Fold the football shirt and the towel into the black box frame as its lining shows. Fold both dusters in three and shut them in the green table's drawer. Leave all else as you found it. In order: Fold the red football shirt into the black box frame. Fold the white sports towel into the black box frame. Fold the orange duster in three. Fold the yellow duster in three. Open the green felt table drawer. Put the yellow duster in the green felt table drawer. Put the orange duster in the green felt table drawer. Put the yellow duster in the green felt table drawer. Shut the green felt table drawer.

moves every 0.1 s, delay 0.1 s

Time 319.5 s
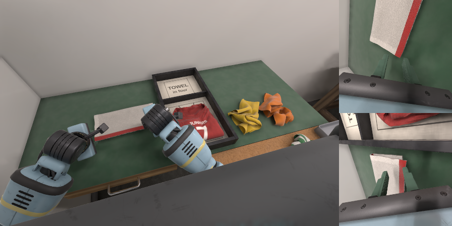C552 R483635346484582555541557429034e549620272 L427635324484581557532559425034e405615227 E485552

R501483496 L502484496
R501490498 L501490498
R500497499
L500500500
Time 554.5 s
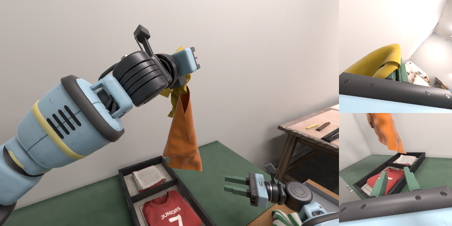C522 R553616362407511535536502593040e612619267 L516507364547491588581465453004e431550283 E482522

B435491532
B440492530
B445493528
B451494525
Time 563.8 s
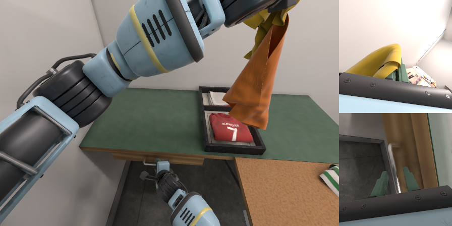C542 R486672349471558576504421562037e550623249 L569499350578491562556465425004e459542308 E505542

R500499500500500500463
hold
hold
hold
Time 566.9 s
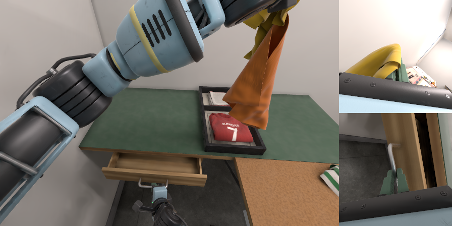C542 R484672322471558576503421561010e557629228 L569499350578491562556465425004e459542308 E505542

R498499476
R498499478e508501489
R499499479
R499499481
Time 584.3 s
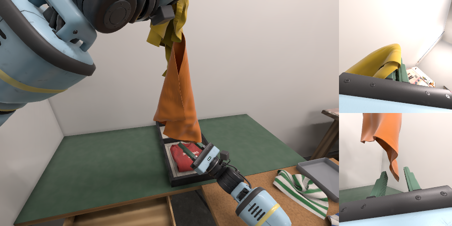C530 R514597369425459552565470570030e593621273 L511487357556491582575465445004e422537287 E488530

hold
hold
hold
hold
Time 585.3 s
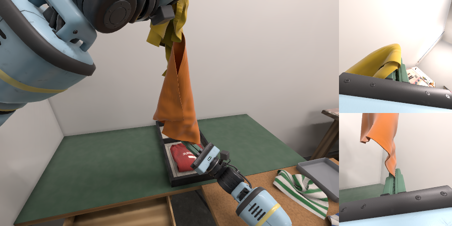C530 R514597369425459552565470570002e593621273 L511487357556491582575465445004e422537287 E488530

hold
hold
hold
hold
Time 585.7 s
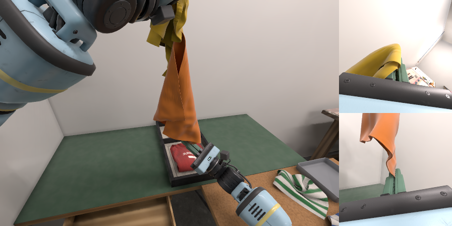C530 R514597369425459552565470570002e593621273 L511487357556491582575465445004e422537287 E488530

hold
hold
Le502504501
Le509514505
Le517522507
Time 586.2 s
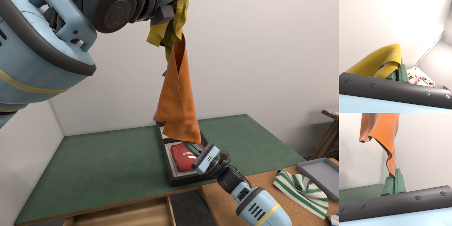C530 R514597369425459552565470570002e593621273 L511486357556491582575465444004e424539288 E488530

L501501501e521526507
Le523524505
L500502501e525525504
Le527522503
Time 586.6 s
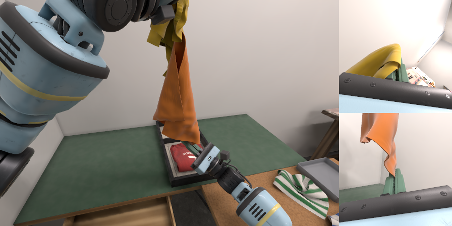C530 R514597369425459552565470570002e593621273 L511487357556491582575465444004e433550290 E488530

Le528521501
R500500500 Le527518500
hold
L500501500
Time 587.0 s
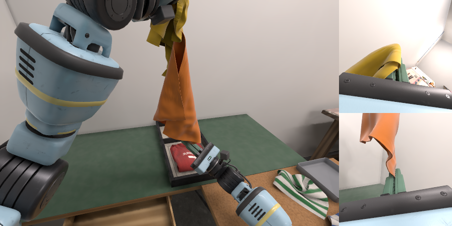C530 R514597369425459552565470570002e593621273 L511487357556491582575465444004e442556290 E488530

hold
hold
hold
hold
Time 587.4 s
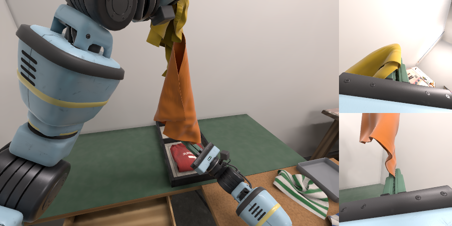C530 R514597369425459552565470570002e593621273 L511487357556491582575465445004e443556290 E488530

hold
hold
hold
hold
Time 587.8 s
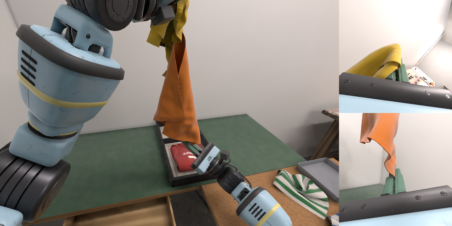C530 R514597369425459552565470570002e593621273 L511487357556491582575465445004e443556290 E488530

hold
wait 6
R501500502502502495500 L489508502499498502500
R503499503504504491500 L477516504498496504500
R503499504504504489500 L472520505498496504500
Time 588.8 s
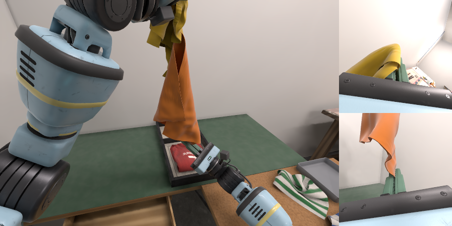C530 R514597370424461552565465568002e595620273 L508489358554493584577466447004e440558290 E488530

R503499504504504489500 L473519504498496504500
R504498504504504489500 L474519504498496505500
R504499504504504489500 L474519504498496505500
R504499504504504488500 L473519504498495505500
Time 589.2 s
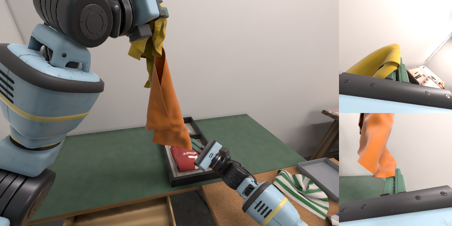C530 R516597371422471555562451561002e600615276 L496497359550498587582469452004e432564289 E488530

R503499504505504488500 L473519504498495504500
R503499503505504489500 L474519504498496504500
R503499503504504489500 L473520505498496504500
R499494500504504489500 L475522505498495505500
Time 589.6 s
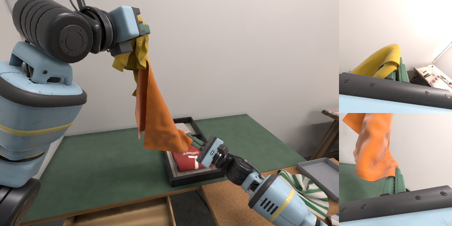C530 R517596373421480558556437553002e606610278 L484506361544504590587473459004e424569287 E488530

R493491496504504489500 L476525505498495505500
R491489495504504489500 L477527505498496504500
R491488495504504489500 L476527505498496504500
R492488495504504489500 L476527506498495504500
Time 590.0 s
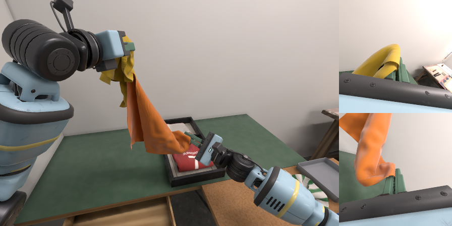C530 R515592372423489563548425546002e612600283 L473517363537509592591478465004e417575283 E488530

R492489494504504488500 L477528506498495505500
R492489494504503488500 L477528505498496505500
R492489495504504489500e507464518 L476527505498496504500
R492489495504504489500e503467517 L476527505498495504500
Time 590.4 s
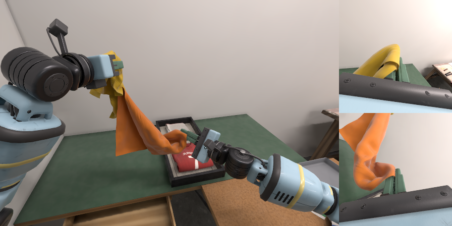C530 R511588369425497566538416539002e616589289 L464528365531514594594483471004e412580280 E488530

R492489495504504489500e501470515 L478527505498495504500
R490490493504503489500 L482526505498496504500
R489490491504503490500 L486525504498496504500
R488490490504503490500 L487525504498496504500
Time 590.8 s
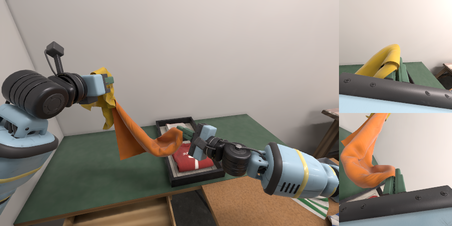C530 R508583367429504571526408531002e617576296 L455540367524518595597488478004e407586275 E488530

R488490490503504491500 L487525504499496504500
R487489491503504491500 L487525504499496504500
R488490491504503490500 L487525504498496504500
R488490490504503490500 L487525504498496504500
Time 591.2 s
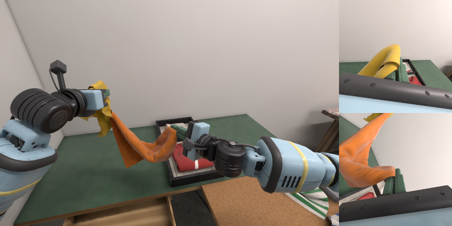C530 R502578362435510575512404524002e612568302 L449552369516522596599494485004e405592270 E488530

R488490490503503490500 L487524504498496504500
R488490490503504490500 L487525505498496503500
R489490491503504491500 L488523504499497503500
R493495495502502495500 L493515502
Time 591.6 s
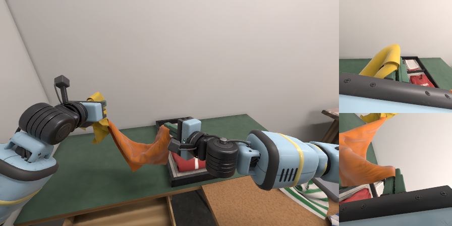C530 R497574358441516580499402518002e605563307 L443563371509526596600498491004e403596266 E488530

L498504501500499501500
hold
hold
hold
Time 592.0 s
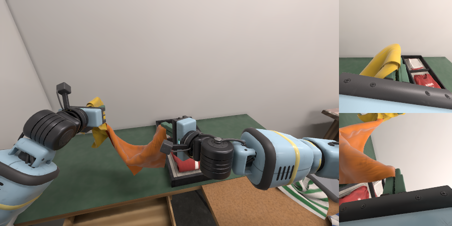C530 R496573357443516580496402517002e604563308 L442565371508526596600500492004e403596266 E488530

hold
hold
hold
E510509
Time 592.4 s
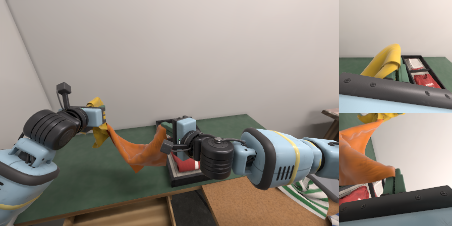C530 R496573357443516580496402517002e605563308 L442565371508526596600500492004e404596266 E488530

E530525
E547540
E548540
hold
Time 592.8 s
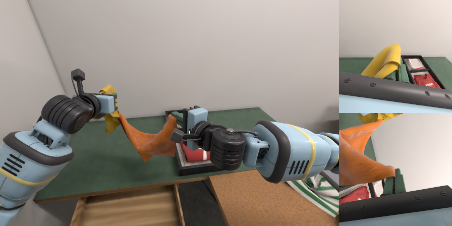C536 R512570358453516587498402517002e614561295 L461563379520526594598500479004e409594279 E495536

hold
hold
hold
hold
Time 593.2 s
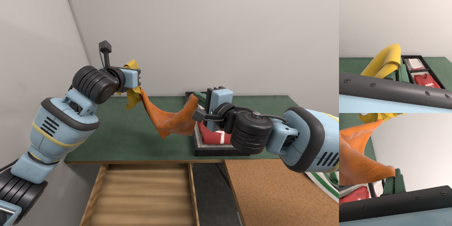C540 R523569357460516590500402517002e619559286 L473561382528526593596500471004e414592287 E500540

hold
hold
hold
hold
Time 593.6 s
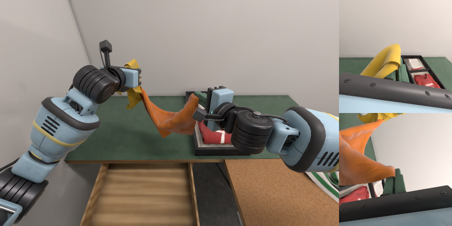C540 R523569357460516590500402517002e619559286 L473561382528526593596500471004e414592287 E500540

hold
hold
hold
hold
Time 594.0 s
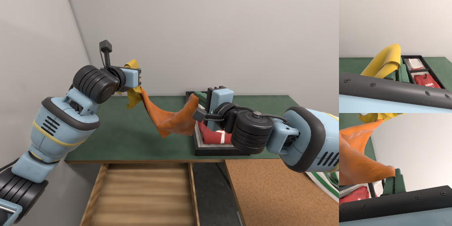C540 R523569357460516590500402517002e619559286 L473561382528526593596500471004e414592287 E500540

hold
R502497497 L506505502495500502500
R504494494 L511510504490499503500
R506493493e506492496 L514511505488498503500
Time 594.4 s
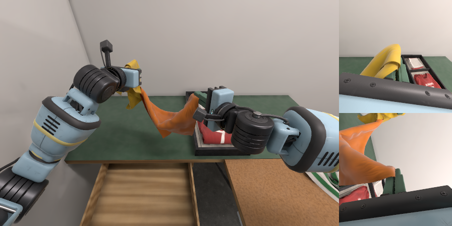C540 R523568356460516590500402517002e619559286 L474562383528529592596500471004e415592288 E500540

R505494494 L514512506487498503500
R504493494 L513511506488499504500
R504493493 L513511505488499504500
R505493493 L513511505488498503500
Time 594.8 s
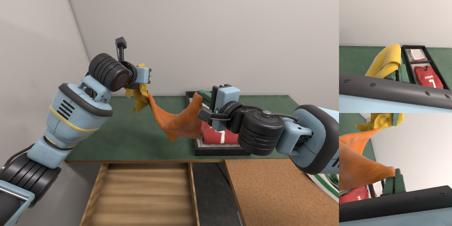C540 R525565354461516590500402517002e622556284 L480567385524546585596500473004e422586293 E500540

R505493493 L514512505488498503500
R505493493 L514512506488499503500
R504493493 L512513505489499503500
R499497493 L506520500493499502500
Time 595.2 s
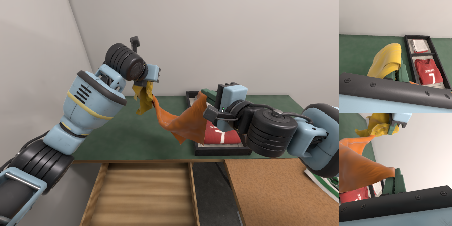C540 R528562350461516590500402517002e625554282 L486573388519564574597499475004e433578299 E500540

R495502493499499500500 L499527496
R495503496 L497520497
L498506499e495502498
hold
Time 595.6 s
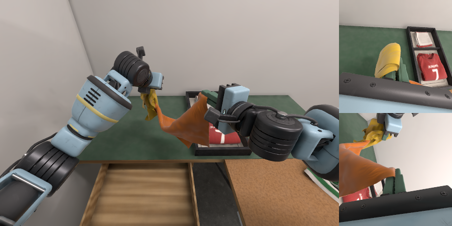C540 R527562348460517590500402518002e624554282 L487582387518567572597500476004e432582297 E500540

hold
L500501500
hold
hold
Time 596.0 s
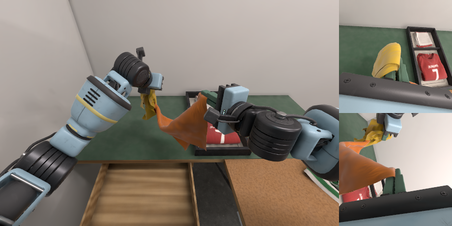C540 R527562348460517590500402518002e624554282 L487582387518567572597500476004e431582297 E500540

hold
hold
hold
hold
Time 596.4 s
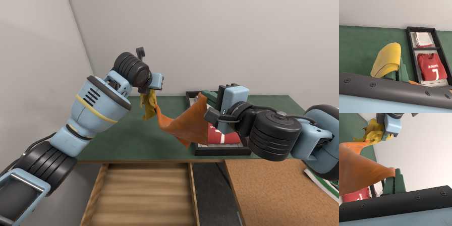C540 R527562348460517590500402518002e624554282 L487582387518567572597500476004e431582297 E500540

hold
hold
hold
hold
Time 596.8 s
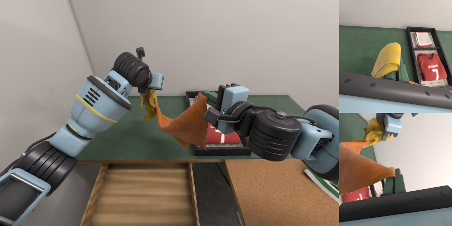C540 R527562348460517590500402518002e624554282 L487582387518567572597500476004e431582297 E500540

hold
hold
hold
hold
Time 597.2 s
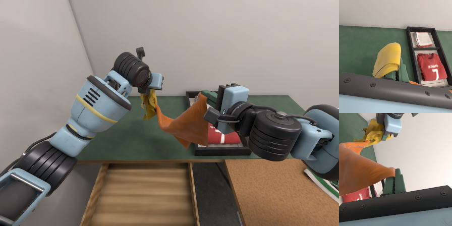C540 R527562348460517590500402518002e624554282 L487582387518567572597500476004e431582297 E500540

hold
hold
hold
hold
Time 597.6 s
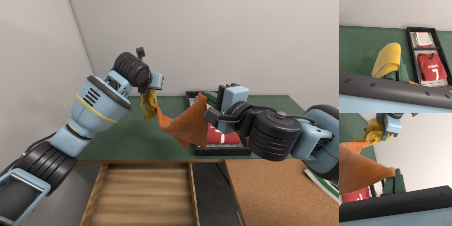C540 R527562348460517590500402518002e624554282 L487582387518567572597500476004e431582297 E500540

hold
hold
hold
hold
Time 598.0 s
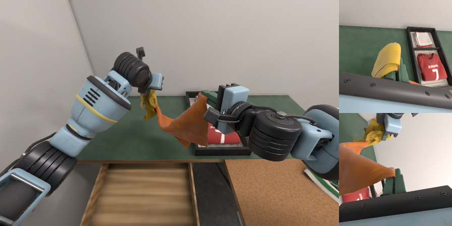C540 R527562348460517590500402518002e624554282 L487582387518567572597500476004e431582297 E500540

hold
hold
hold
hold
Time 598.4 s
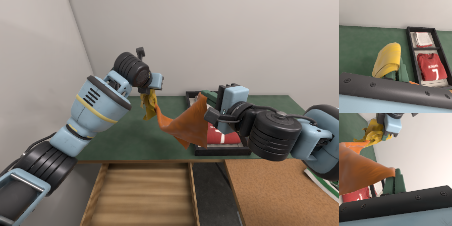C540 R527562348460517590500402518002e624554282 L487582387518567572597500476004e431582297 E500540

hold
hold
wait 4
R503498497 L507506498
R506497494499500500500 L514513497
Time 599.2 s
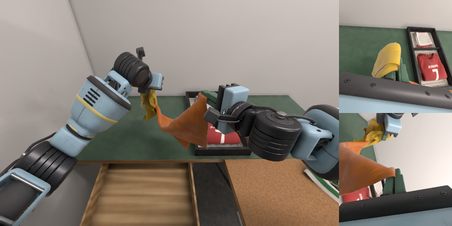C540 R527562348460517590500402518002e625554282 L488583387518567572597499476004e432582297 E500540

R508497494 L517516496
R509496494499500499500 L517515496
R508497494 L517515497
R506497494499500500500 L515517497
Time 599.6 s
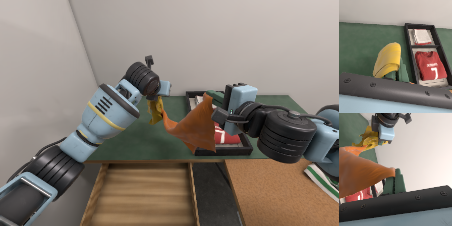C540 R531561345460518590499402520002e628553278 L495590386518567572597500476004e436585296 E500540

R501499495 L506523494
R495501496499500500500 L496530492
R491503496498500500500 L491534492
R490503495 L490533491
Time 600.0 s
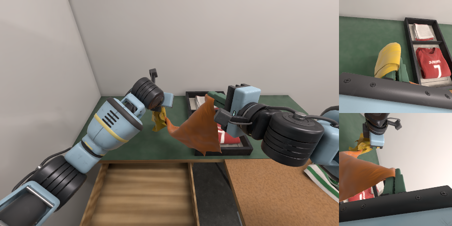C540 R529561343460520589500402522002e627553279 L495602382518567572597499476004e435593292 E500540

R489505496499499500500 L488529490499498501500
R487508497498499500500 L486524489498497501500
R486509497e489501511 L485522489498496501500e486511490
R486509497498499500500 L484522489498496500500
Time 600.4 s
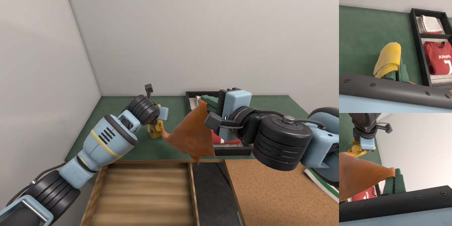C540 R524564341459522588500403524002e623554283 L489613378515569571598500480004e429599286 E500540

R486508497 L484521488498496500500
R486508496498499500500 L485521488497496500500
R486509496 L484521488497496501500
R485509497498500500500 L484520489498496501500
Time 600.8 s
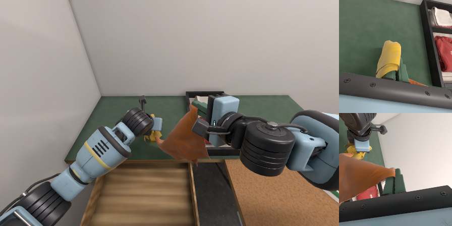C540 R518567340458524587499404526002e618556287 L483622372511571569599499485004e425604281 E500540

R485509498 L483521487498496501500
R486508498499499500500 L483520486497496500500
R486509498499499500500 L483518485497496500500
R486509498498499500500 L483518485498497500500
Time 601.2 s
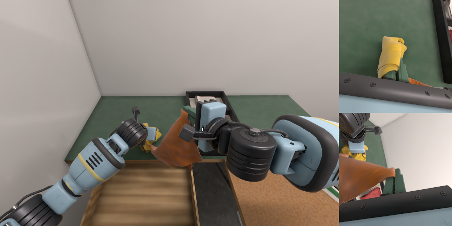C540 R511571339457526587499404528002e612559291 L475631366506574567600499491004e420608275 E500540

R486508499 L483519485498497501500
R486508499499500500500 L483518485498496501500
R486509498498500500500e486503508 L484518485498496500500
R487508498e488502507 L484518486498496500500
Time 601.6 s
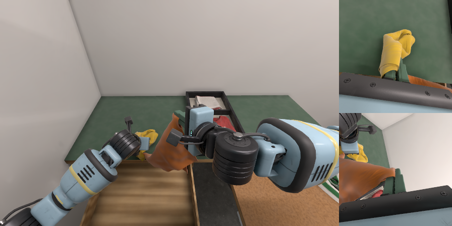C540 R506575338457528586499405530002e608561294 L469638360503576565600500496004e416611270 E500540

R492504499 L490511491
hold
hold
hold
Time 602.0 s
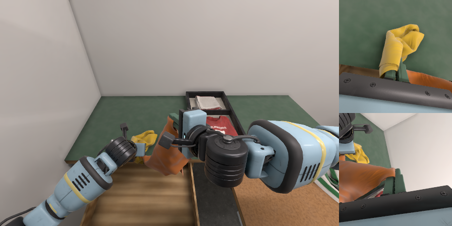C540 R503576338457528586499405531002e604561296 L466642357501577564600500498004e413613266 E500540

hold
hold
hold
R500500500
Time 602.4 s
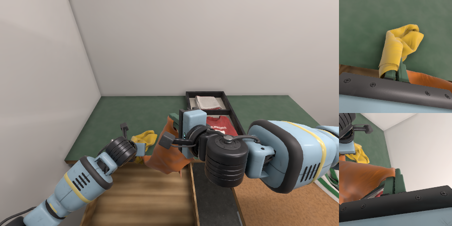C540 R503576338457528586499405531002e604561296 L466642357501577564600500498004e413613266 E500540

hold
hold
hold
hold
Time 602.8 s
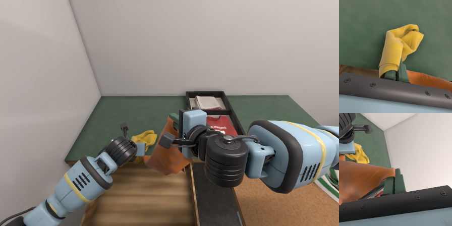C540 R503576338457528586499405531002e604561296 L466642357501577564600500498004e413613266 E500540

hold
hold
hold
hold
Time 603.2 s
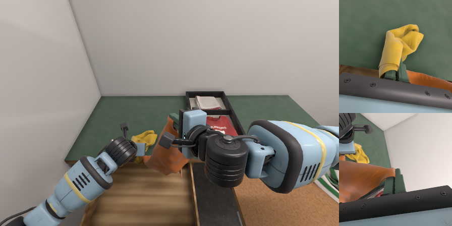C540 R503576338457528586499405531002e604561296 L466642357501577564600500498004e413613266 E500540

hold
hold
hold
hold
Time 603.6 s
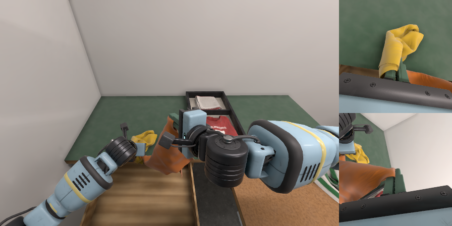C540 R503576338457528586499405531002e604561296 L466642357501577564600500498004e413613266 E500540

hold
hold
hold
hold
